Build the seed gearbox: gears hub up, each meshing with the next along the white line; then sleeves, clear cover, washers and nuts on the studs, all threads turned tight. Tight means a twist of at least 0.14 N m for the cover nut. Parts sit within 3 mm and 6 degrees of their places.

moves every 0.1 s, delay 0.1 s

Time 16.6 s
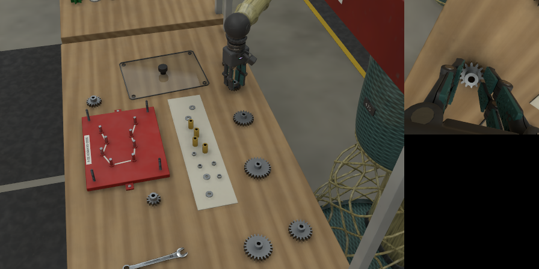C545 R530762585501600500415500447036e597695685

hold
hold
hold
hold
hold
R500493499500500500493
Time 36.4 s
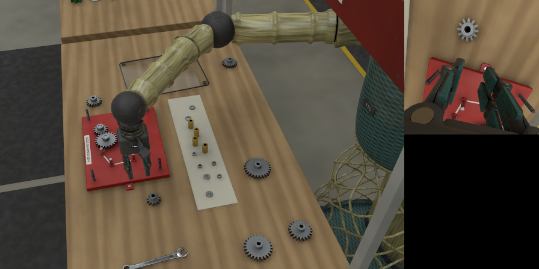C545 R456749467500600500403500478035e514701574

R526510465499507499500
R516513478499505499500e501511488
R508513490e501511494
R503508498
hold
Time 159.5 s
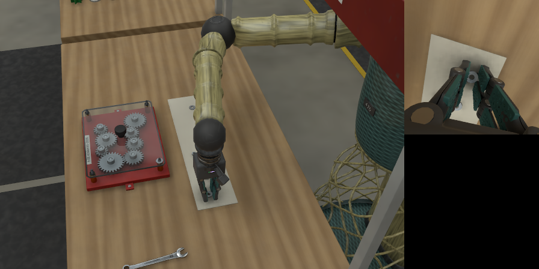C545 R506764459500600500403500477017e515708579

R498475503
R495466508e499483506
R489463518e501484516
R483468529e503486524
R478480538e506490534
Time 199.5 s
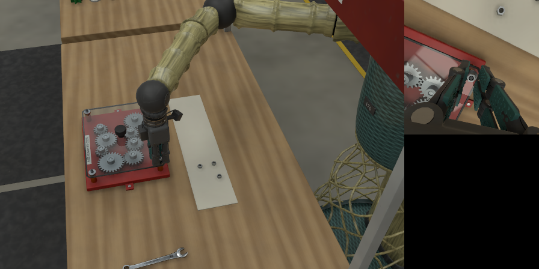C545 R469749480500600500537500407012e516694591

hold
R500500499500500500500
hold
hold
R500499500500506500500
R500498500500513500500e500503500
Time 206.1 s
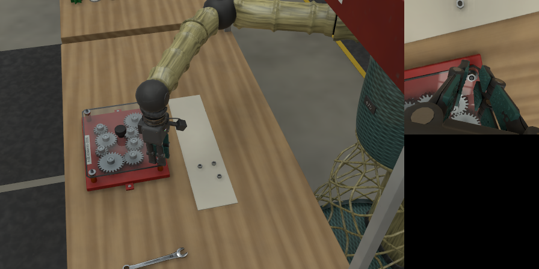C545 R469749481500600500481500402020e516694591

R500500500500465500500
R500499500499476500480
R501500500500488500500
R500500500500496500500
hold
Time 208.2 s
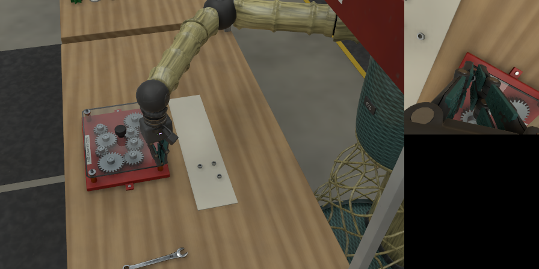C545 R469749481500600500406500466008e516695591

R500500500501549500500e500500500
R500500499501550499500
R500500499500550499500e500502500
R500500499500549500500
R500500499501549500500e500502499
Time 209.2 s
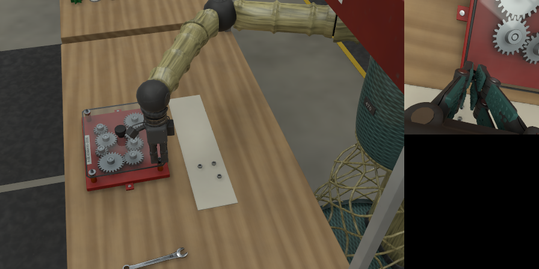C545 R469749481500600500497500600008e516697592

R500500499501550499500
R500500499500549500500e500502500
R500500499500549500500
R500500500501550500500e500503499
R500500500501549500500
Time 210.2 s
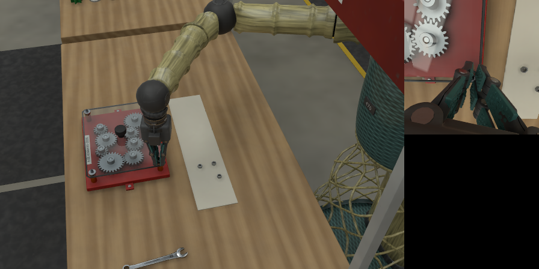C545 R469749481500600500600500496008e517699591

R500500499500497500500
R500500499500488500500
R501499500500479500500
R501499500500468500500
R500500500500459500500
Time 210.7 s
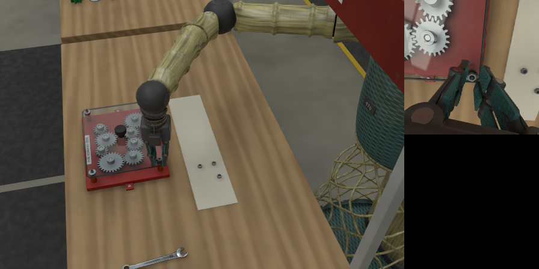C545 R469750480500600500600500504020e516699591

R500500500499453500500e500499501
R500500500499451500500
R500500500500451500500e500502499
R500499499500451500500
R501500499499450500500
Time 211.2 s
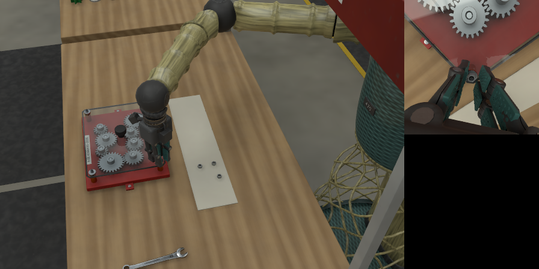C545 R469749481500600500561500579020e516698591

R501500500499450501500
R500500500499451501500e500499501
R500500500500451500500
R500500500500450500500e500499500
R500499500499450500500
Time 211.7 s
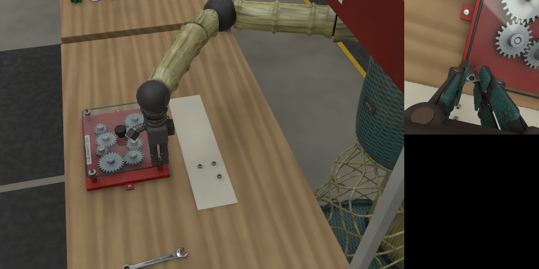C545 R469750481500600500472500596020e516696591

R501499500499451500500e500501500
R500499500500451500500
R500500499500450500500
R501500499499450500500e500501500
R501499500499451500500
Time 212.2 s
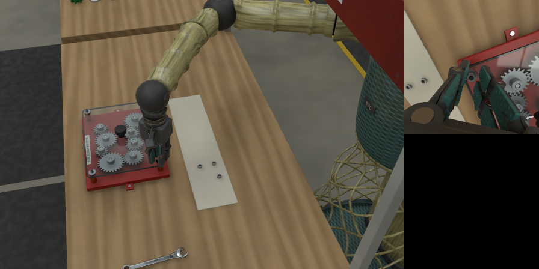C545 R469750480500600500405500532020e516695591

R500500501500451501500
R500500500500451501500e500499500
R500500499500451500500
R500500499499450500500
R500499500499450500500e500501500
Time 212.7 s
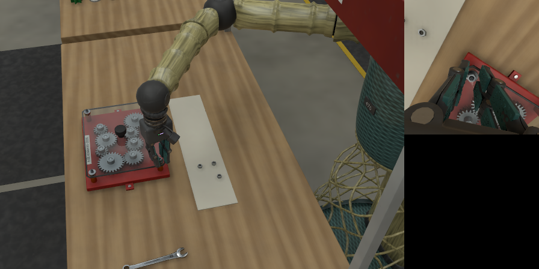C545 R469750480500600500418500443020e516695591

R501499500500451500500
R500500500500451500500
R500500499500452500500
R500499500499455500500e500502500
R501500500499465500500
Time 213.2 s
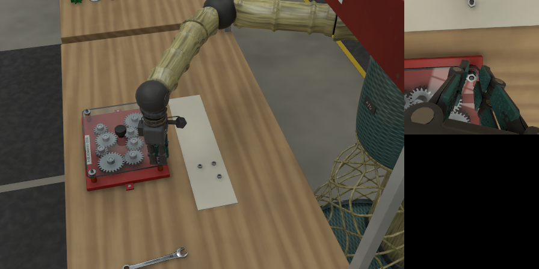C545 R469750480500600500498500400020e516694591

R500501500500476500480
R500499499500488501500
R501499499500496501500
R501499500500499500500
hold
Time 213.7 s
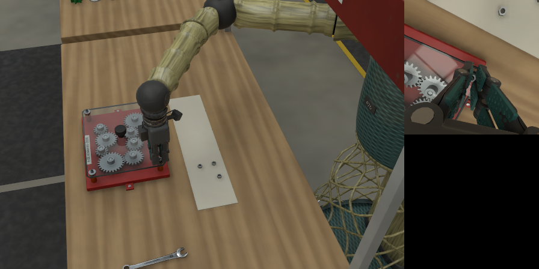C545 R469750481500600500537500407008e516694592

hold
hold
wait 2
R500499499500506500500
R500499499500513500500
R500499499500521500500
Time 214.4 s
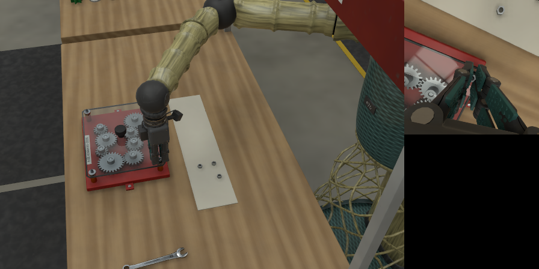C545 R469750481500600500534500406008e516694592

R500499499500530500500e500503500
R500499499500539500500
R500499499501546500500
R500499499501549500500e500502499
R500499499500549500500
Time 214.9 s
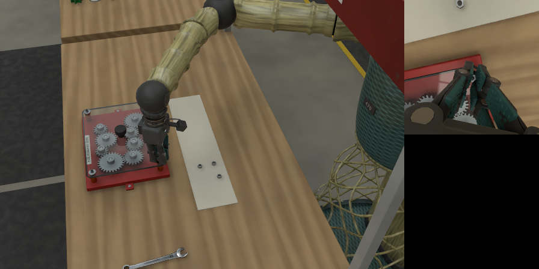C545 R469750481500600500463500407008e516695591

R500499499500549500500
R500499499500550500500
R500499499501550500500e500503499
R500499499501549500500
R500499499500549500500
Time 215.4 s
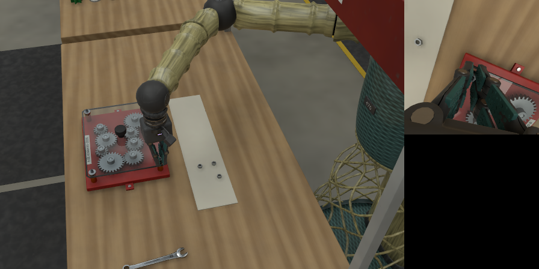C545 R469750481500600500403500475008e516696592

R500499499500550500500
R500499499500550500500e500503500
R500499499501549500500
R500499499501549499500
R500499499501550499500e500502499
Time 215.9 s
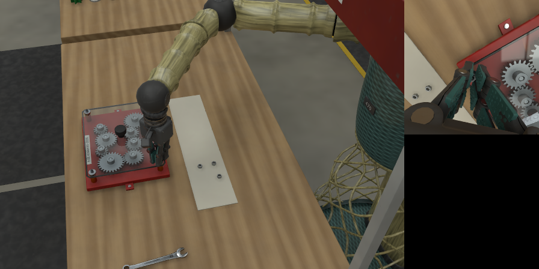C545 R469750481500600500423500564008e516696592

R500499499501550500500
R500499499500549500500
R500499499500549500500e500501500
R500499499501550500500
R500499499501550500500e500502499
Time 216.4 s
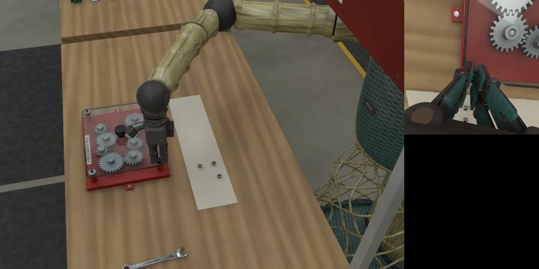C545 R469750481500600500508500600008e516697592

R500499499501549500500
R500499499500549500500e500504499
R500499499500550500500
R500499499500550500500
R500499499500548500500e500501500
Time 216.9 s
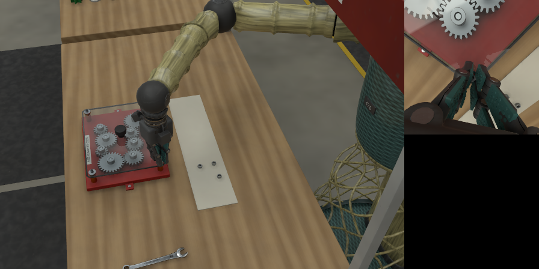C545 R469750481500600500586500552008e517698591

R500499499501542499500
R500499499501535499500e500504498
R500499499500525500500
R500499499500516500512
R500499499500506500500
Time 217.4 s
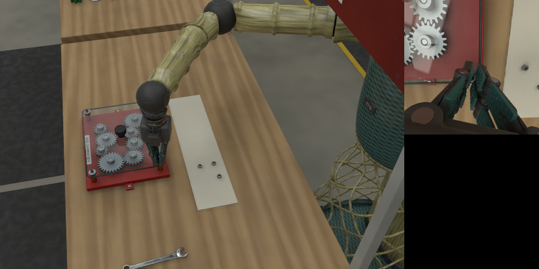C545 R469750481500600500599500489008e517699591

R500499499500497500500
R500500500500488500500
R500500501500479500500
R500500500500468501500
R501500500500459501500e500499501
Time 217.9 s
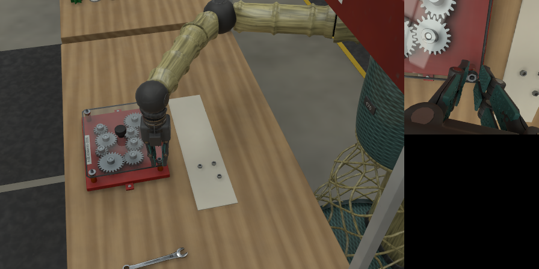C545 R469750480500600500600500503020e516698591

R501499500500453500500
R500500500499451500500
R500499499499451500500e500499500
R501500500500451500500
R500500500500451500500
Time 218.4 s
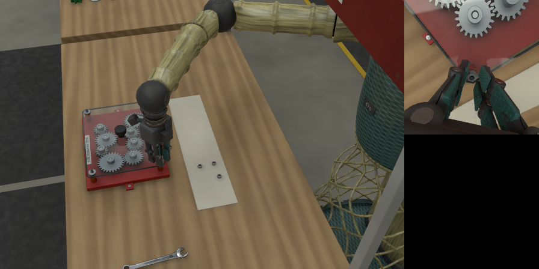C545 R469750480500600500554500584020e516697591

R500500500499450500500e500501500
R500500499499450500500
R500500500499451500500
R500499500500451501500e500498501
R501499500500450501500
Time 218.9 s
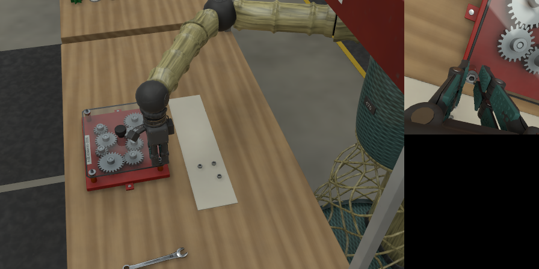C545 R469750480500600500464500593020e516696591

R501500500500450500500
R500499500499451500500e500501500
R500500499499451500500
R500500500500451500500
R500500500500450500500e500498500
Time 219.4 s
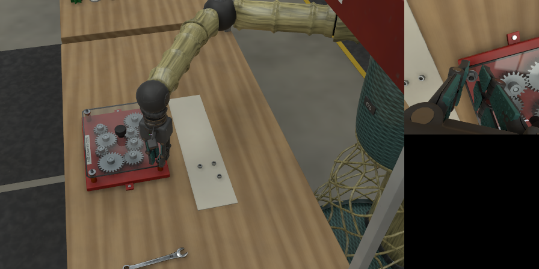C545 R469750480500600500403500525020e516696592

R500499499499450500500
R501499500499451500500e500502500
R500499500500451500500
R500501500500450501500
R500500499500450501500e500499500
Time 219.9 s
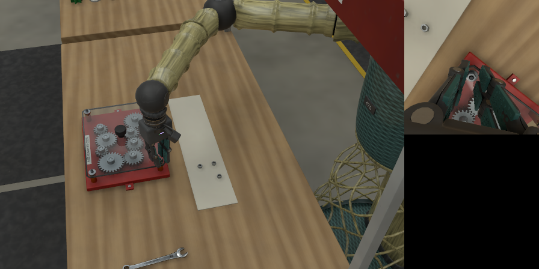C545 R469750480500600500423500436020e516695591

R501499500499451500500
R501500500499451500500
R500499500500452500500e500498500
R500500499500455500500
R500500499500465500500
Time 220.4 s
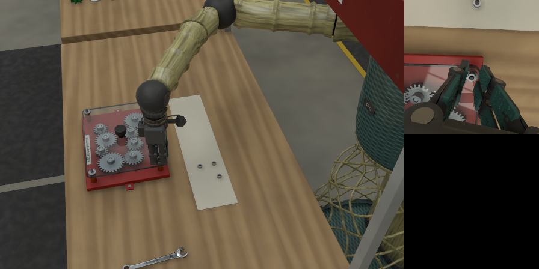C545 R469750480500600500506500400020e516694592

R500499500500476500480
R501500500500488500500
R500500499500496500500
R500500499
hold
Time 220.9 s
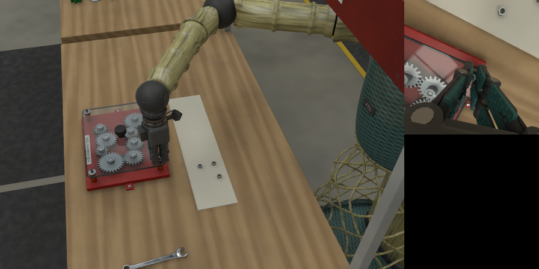C545 R469750481500600500536500407008e516694591

hold
hold
hold
R500500499500506500500
R500500500500513500500
R500500500500521500500
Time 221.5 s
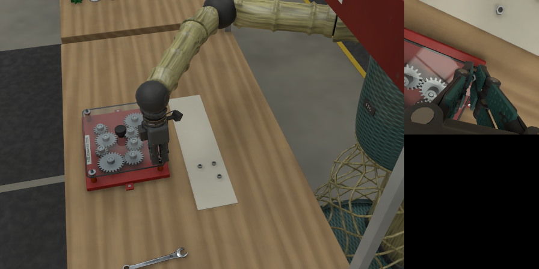C545 R469750481500600500530500405008e516694591

R500500499500530500500
R500500499500539500500e500501500
R500500499501545500500
R500500499501548500500e500503499
R500500499500549500500
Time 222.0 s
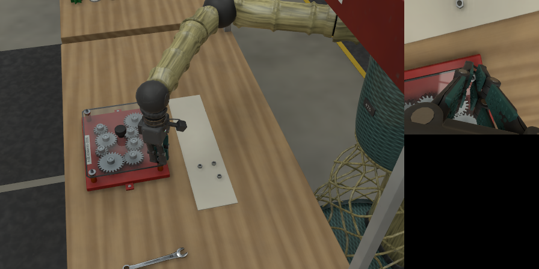C545 R469750481500600500463500407008e516693591

R500500499500549500500
R500500499500549500500e500502500
R500500499501550500500
R500500499501550500500
R500500499500549500500e500502500
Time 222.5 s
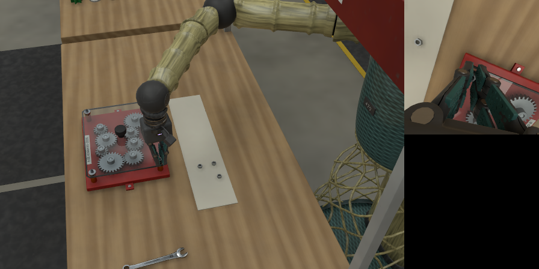C545 R469750481500600500403500476008e516694592

R500500499500549500500
R500500499500549500500
R500500499501549500500e500502499
R500500499501549500500
R500500499500550500500
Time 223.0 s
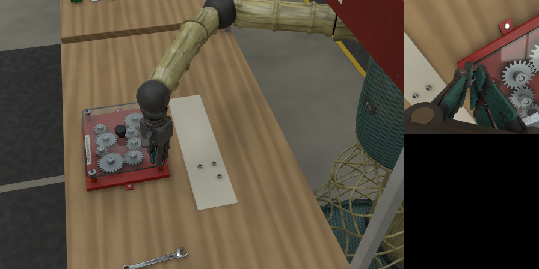C545 R469750481500600500423500564008e516694592

R500500499500550500500
R500500499501549499500e500503499
R500500499501549499500
R500500499500547500500
R500500499500544500500
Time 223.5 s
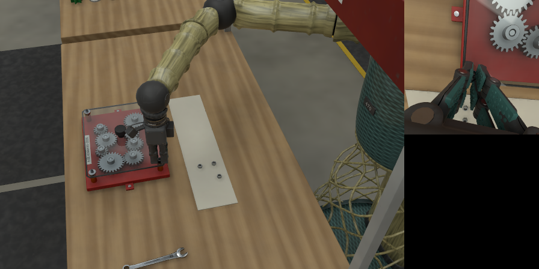C545 R469750481500600500506500600008e516695591

R500500499500539500500e500502500
R500500499500533500500
R500500499500526500500
R500500499501520500500
R500500499500513500500
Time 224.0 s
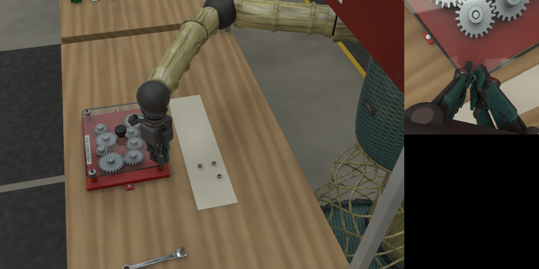C545 R469750481500600500563500577008e516694592

R500500499500507500500
R500500499500504500500
R500500499500503500500
R500500499500503500500
R500500499500503500500
